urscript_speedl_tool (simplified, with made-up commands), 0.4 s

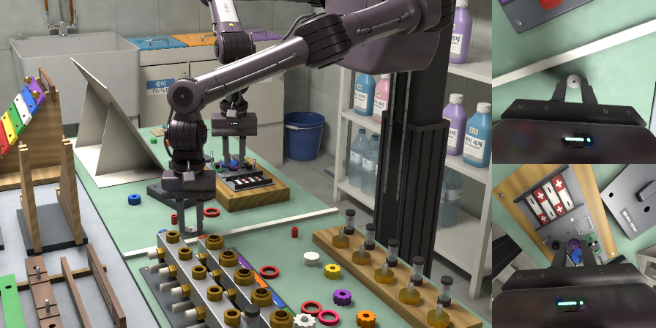R -29 547 1412, 0 100 0, -100 0 -5, 27. L -117 596 1155, 0 100 0, -100 0 -2, 27. Base. Camera 613, 0 37 93, 100 0 0

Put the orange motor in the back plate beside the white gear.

right: speedl(in_tool([-0.103, 0.062, -0.078, 0.00, 0.00, 0.16]), a=5)
right: rq_move(179)
left: speedl(in_tool([-0.063, -0.029, -0.101, 0.00, 0.00, 0.00]), a=5)
left: rq_move(216)
set_base([0.000, 0.000, 0.000])
